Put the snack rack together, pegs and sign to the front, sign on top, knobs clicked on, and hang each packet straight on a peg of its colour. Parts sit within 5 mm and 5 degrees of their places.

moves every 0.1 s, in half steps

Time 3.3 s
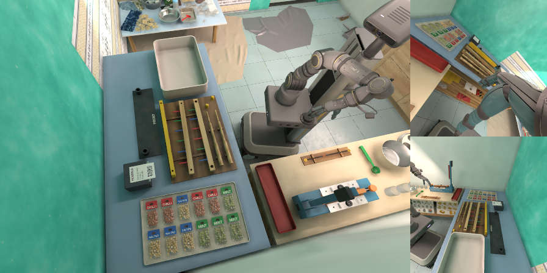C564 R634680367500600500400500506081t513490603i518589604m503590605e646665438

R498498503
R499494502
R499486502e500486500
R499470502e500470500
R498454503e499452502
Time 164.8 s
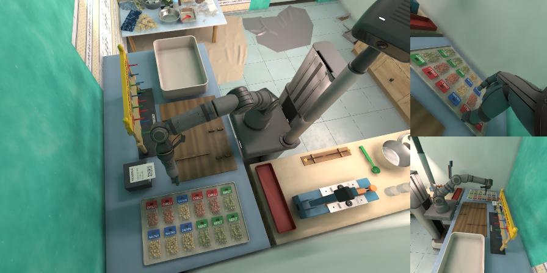C564 R480704306503600494532494405038t513505605i513573605m505536562e538650364

R584568458492412509500
R587568457489412509500
R587568457486412510500
R588570456484412509500
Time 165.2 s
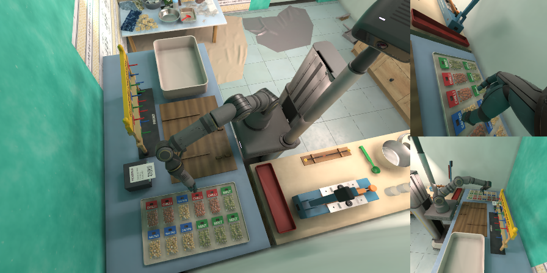C564 R494715299502599490573492432038t513505605i513573605m505536562e537656359

R588570456483414510500e509540455
R588572456483414510500
R588570456483414510500
R584568458482416509500
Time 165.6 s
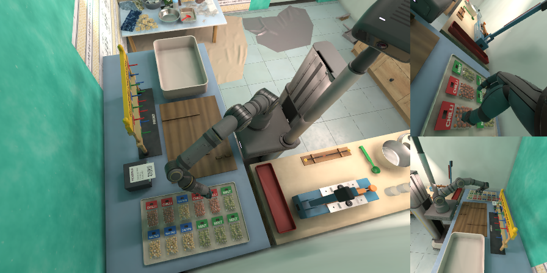C564 R508727291503598482596493475038t513505605i513573605m505536562e539662352

R579564462484420509500
R565552469486436507500
R546536478491454506500
R525520488493474503500
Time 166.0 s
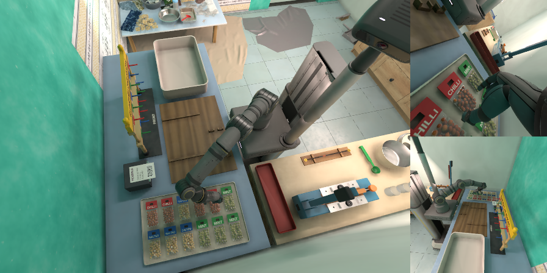C564 R519736285507597476599496513038t513505605i513573605m505536562e541669346

hold
hold
hold
R500500500500500500500
hold
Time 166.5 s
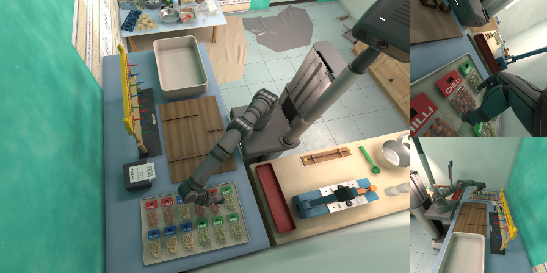C564 R521737284508596475598497519038t513505605i513573605m505536562e541671345

hold
hold
R501508503
R499518504
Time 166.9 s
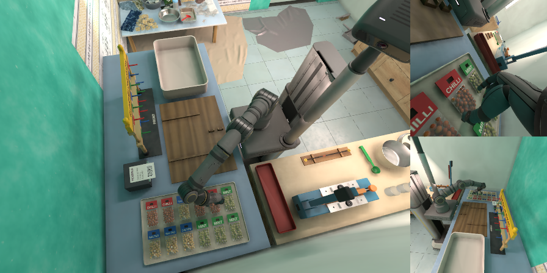C564 R521738284508596475598497519038t513505605i513573605m505536562e541671345

R499530504502500501500
R498534503
R499530502
R499524502
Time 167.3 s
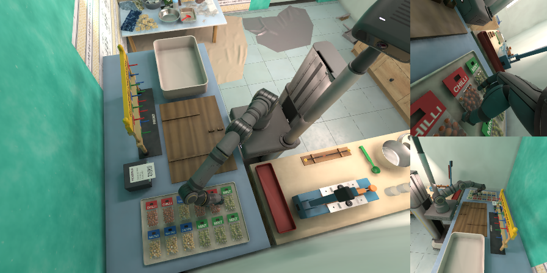C564 R521743285507597476598497519038t513505605i513573605m505536562e541673344

hold
hold
hold
Rt500503500i500497500
Rt500505500i500495500
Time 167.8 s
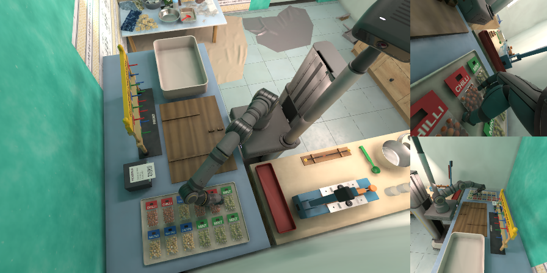C564 R521744285507597475598498519037t512505604i513573605m505536562e541673344

hold
Ri500495500
Rt501505500i500495500
Ri500495500
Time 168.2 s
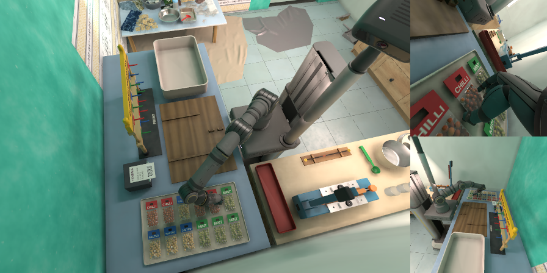C564 R521744285506597475598498519033t512506604i513567605m505536562e541673344

Rt501502500i500499500
R502504501t501504500i500498499m500500499
Rt500505500i500497499m501500498
Ri500497500
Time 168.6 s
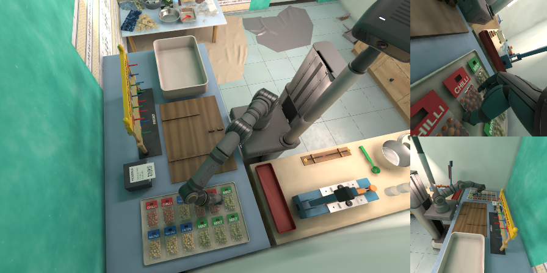C564 R521744285506597475598498519033t512506604i513565605m505537560e541673344

Rm500500498
Rm500500498
hold
hold
R502486501
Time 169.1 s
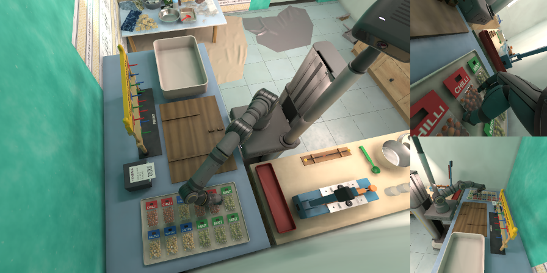C564 R521744285506597475598498519033t512506604i513566605m505537558e541673344

R499470504502498501500
R486452524507496512500
R471448550514494526500e529436507
R454454578524492543500
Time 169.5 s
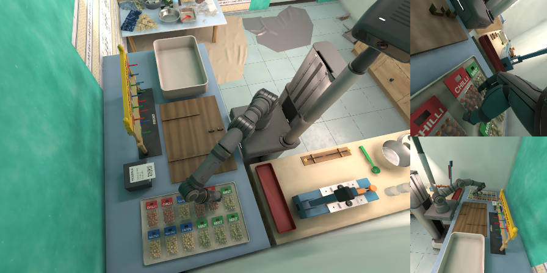C564 R518737289499598480598505521032t512507604i513566605m505537558e542668345

R444466597531490555500
R435474610535488562500
R432478618535486565500
R431480620537486566500
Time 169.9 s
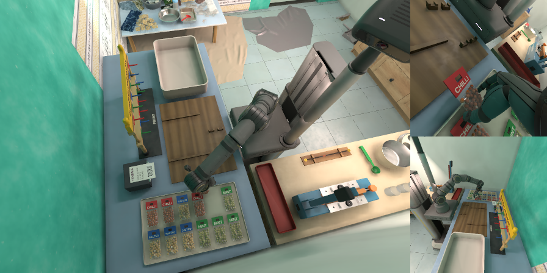C564 R507733306467594496590532530032t512507604i513566605m505537558e551655348

R431480620539486567500e565446511
R429480619539486567500e565456508
R429480619537486566500e562466506
R428480620535484565500
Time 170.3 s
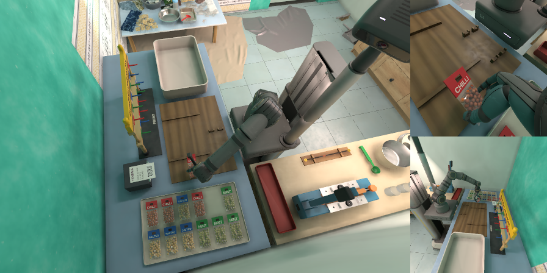C564 R494730325435576509571555545032t512507604i513566605m505537558e561647350

R428482620536484561500
R430480621537484556500
R430478621534484552500
R431476623533482547500e533508484
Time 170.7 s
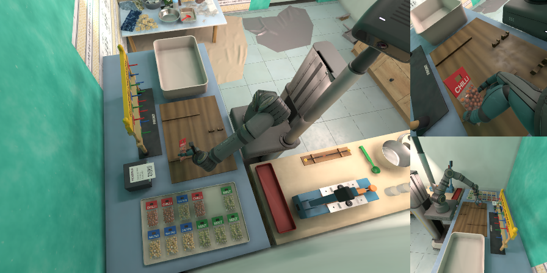C564 R482726345415550515547563562032t512507604i513566605m505537558e567645350

R431474623532480541500
R433472624534478535500
R432468625533478530500
R433466626532478524500
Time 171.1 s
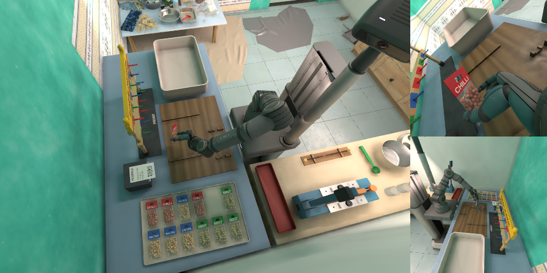C564 R471721364405530511527558577032t512507604i513566605m505537558e571647347

R433464626530476520500e500548461
R436462626530476516500
R436458626529476510500
R438454627531476504500i501496499
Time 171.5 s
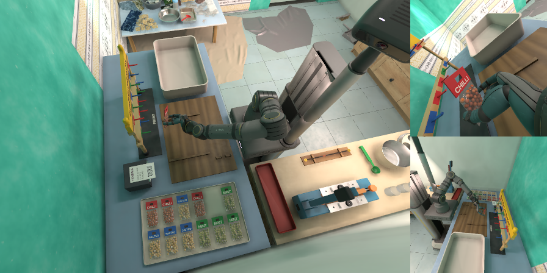C564 R460715384402520503512546588032t512507604i513566605m505537558e569655341

R437452629532476500500
R438452630532476495500
R440450628532476493500e413628479
R440450628532476493500e395630501
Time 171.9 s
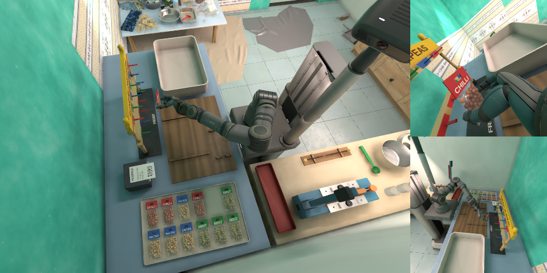C564 R450707404403523494501530595032t512507604i513566605m505537558e559671336

R438450627532476493500e382620528
R438452627533476494500e376602554
R438452627533476494500e376586575
R439454625532476493500e382582596
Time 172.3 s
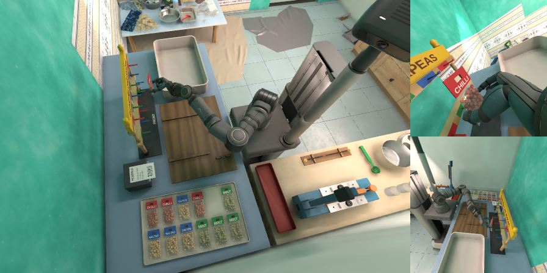C564 R440699423405528486489513599032t512507604i513566605m505537558e540687342

R443456619529478493500e395568605
R455466595523482494500e420554593
R468476568517486497500e446546577
R480488540
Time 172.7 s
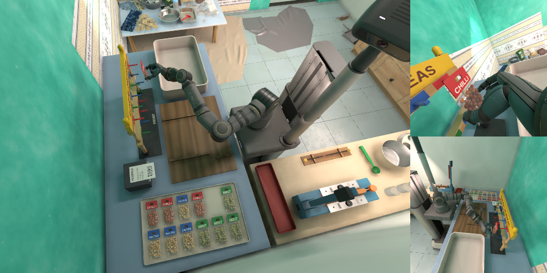C564 R433694438408533481480501598032t512507604i513566605m505537558e526696356

R491494520506496499500
hold
hold
hold
R494500501499500502500
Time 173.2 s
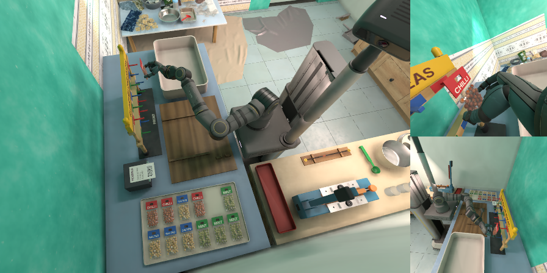C564 R432693439408534480479500598032t512507604i513566605m505537558e524699360

R492502502498498503500
R484504502497498505500
R477506501497496505500
R470504499
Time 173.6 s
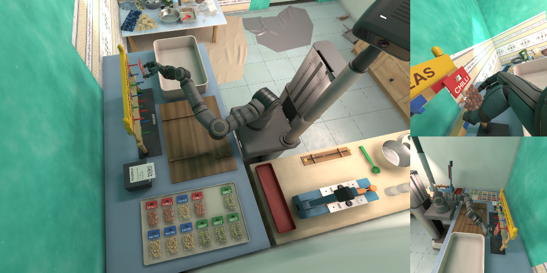C564 R430694439408532479478501598032t512507604i513566605m505537558e523699361

R463502497498498499500
R466502494501498491500
R472502495502500487500
R481502497503500485500
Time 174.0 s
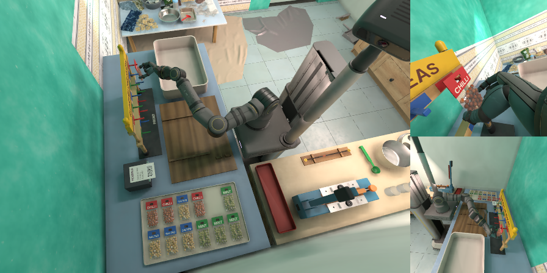C564 R425695439409534478477501597032t512507604i513566605m505537558e522697363

R487500498503500488500i500497500
Rt500501500i500499500
R497500501t500499500i500501500
Rt500498500i500501500
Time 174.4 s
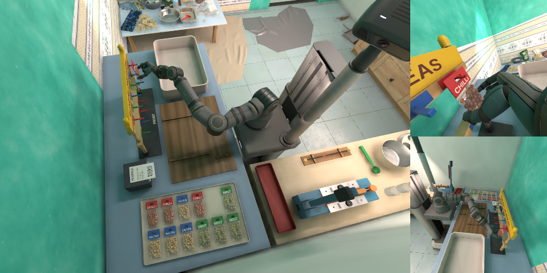C564 R423695438411540478477501597033t512506604i513567605m505537558e521695364

Rt500498500i500502500
Rt500497500i500503500
Rt500496500i500506500m500500501
Rt501499500i500506500m500500502
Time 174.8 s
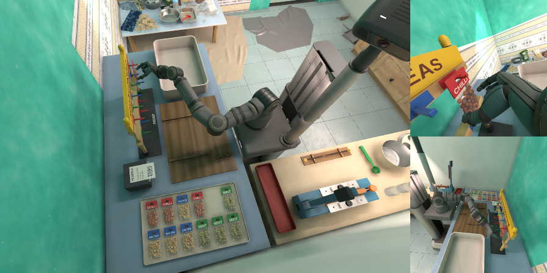C564 R423695438411540478477501597038t512503604i513570605m505537558e521695364

Rm500500503
Rm500500503
Rt500501500
hold
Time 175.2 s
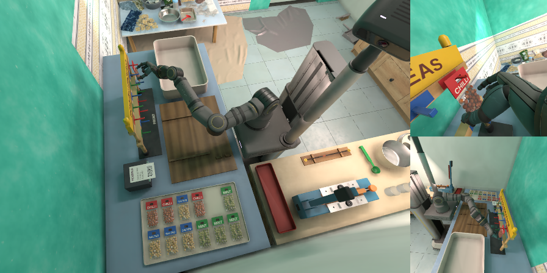C564 R423695438411540478477501597039t513503604i513574605m505536562e521695364

hold
hold
hold
hold
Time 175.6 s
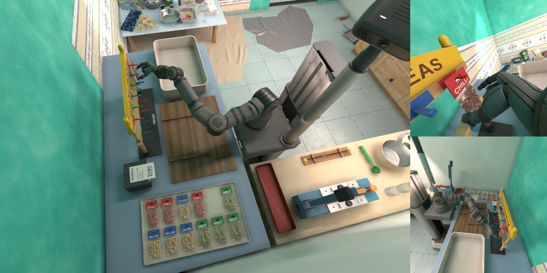C564 R423695438411540478477501597039t512504604i513574605m505536562e521695364

hold
hold
hold
hold
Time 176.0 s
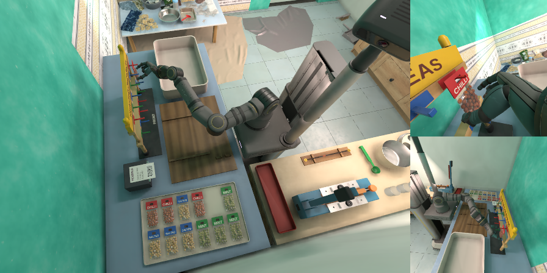C564 R423695438411540478477501597039t512504604i513574605m505536562e521695364

hold
R512494503
R527490504498500499500
R546488493493502496500
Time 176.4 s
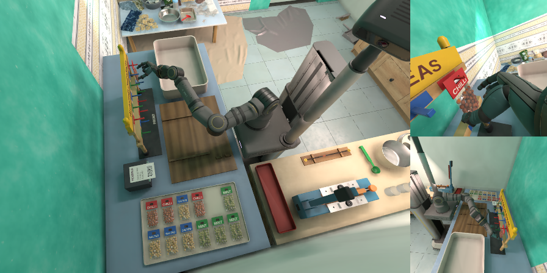C564 R425694439411540479477501597039t512504604i513574605m505536562e521695363

R557490473487506494500t500501500i499499500
R562504438475510488500
R561518406465516484500
R558530382456518480500e573464414
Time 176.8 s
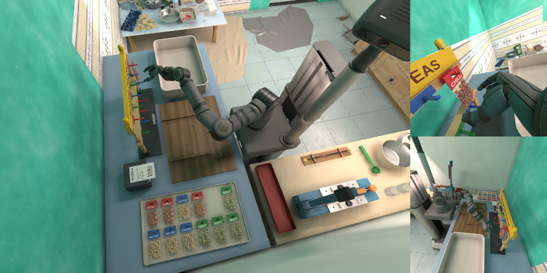C564 R434694431412542478482513597038t513504604i512573605m505536562e527691354

R558536372454520479500e579468419
R557538370452520477500e580478429
R557538370454520476500
R557538370452520475500
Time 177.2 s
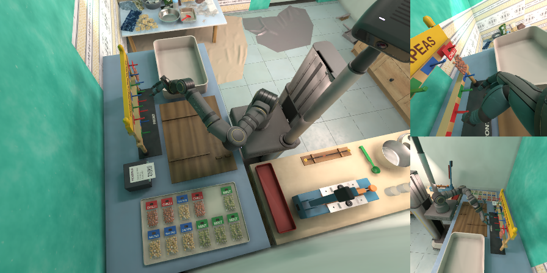C564 R444700410415546476495539592038t513504604i512573605m505536562e540687342

R557538370452520475500
R557538370451520476500e572486462
R557538370451522476500
R556538371452522477500
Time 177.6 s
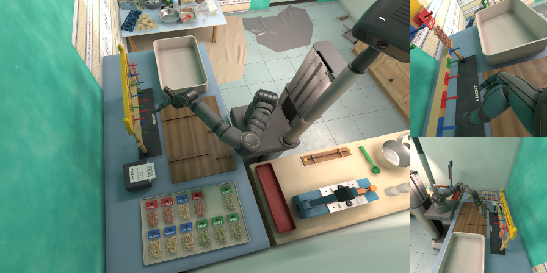C564 R453707390418550473511561578038t513504604i512573605m505536562e552685335

R556538368454520476500
R556538368454520476500e560484483
R557536370454518476500e558484486
R559536373455518474500e557488488
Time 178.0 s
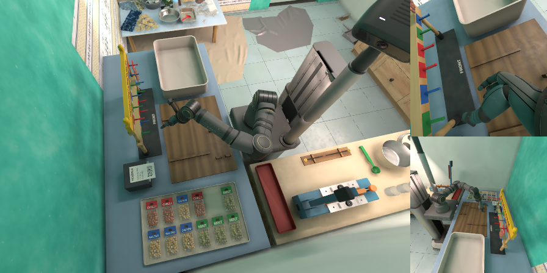C564 R463713368421553469528576558038t513504604i512573605m505536562e563682332

R561534375458516474500
R563534376460516473500
R565532375464514471500
R569530377468514469500
